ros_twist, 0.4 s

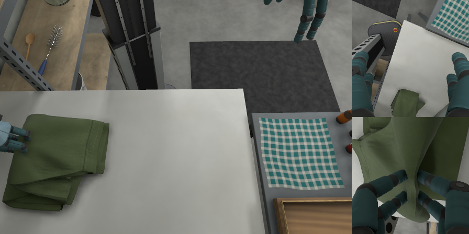R 187 -492 153, 10 15 -98, -51 -84 -18, 6, tips 19 -10 128, 19 12 127, -19 14 130, -19 -9 128. L 344 259 396, -2 -10 -100, 99 -15 0, 112, tips 18 66 131, 19 -67 131, -19 -66 131, -19 66 131. Base. Camera 587 -197 790, -35 20 -91, 51 86 0

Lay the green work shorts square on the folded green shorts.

right_twist: {linear: {x: -0.027, y: -0.051, z: -0.017}, angular: {x: -0.01, y: 0.03, z: 0.03}}
right_gripper: {position: 0.000}
right_thumb: {thumb_x: 0.000, thumb_y: 0.000, thumb_z: 0.000}
right_index: {index_x: 0.000, index_y: 0.000, index_z: 0.000}
right_middle: {middle_x: 0.000, middle_y: 0.000, middle_z: 0.000}
right_ring: {ring_x: 0.000, ring_y: 0.000, ring_z: 0.000}
left_twist: {linear: {x: -0.001, y: 0.000, z: 0.000}, angular: {x: 0.00, y: 0.00, z: 0.00}}
left_gripper: {position: 0.112}
left_thumb: {thumb_x: 0.000, thumb_y: 0.000, thumb_z: 0.000}
left_index: {index_x: 0.000, index_y: 0.000, index_z: 0.000}
left_middle: {middle_x: 0.000, middle_y: 0.000, middle_z: 0.000}
left_ring: {ring_x: 0.000, ring_y: 0.000, ring_z: 0.000}
cmd_vel: {linear: {x: 0.000, y: 0.000}, angular: {z: 0.000}}
